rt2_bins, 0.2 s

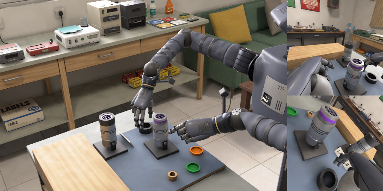R 538 -287 66, 0 0 -100, 79 62 0, 78, tips 15 0 125, 23 93 126, 6 93 125, -10 40 66, -22 39 59. L 492 -41 146, 10 -72 -68, -98 5 -19, 58, tips 15 3 124, 15 -97 126, 6 -44 74, -10 -41 66, -21 -39 60. Camera 987 809 814, -33 -82 -47, -92 40 -5

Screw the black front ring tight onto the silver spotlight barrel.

0 128 127 117 128 128 128 58 128 128 128 128 128 128 128 128 128 128 128 128 128 128 128 128 128 128 128 128 128 100 128 128 128 128 128 128 128 128 128 128 128 128 128 128 128
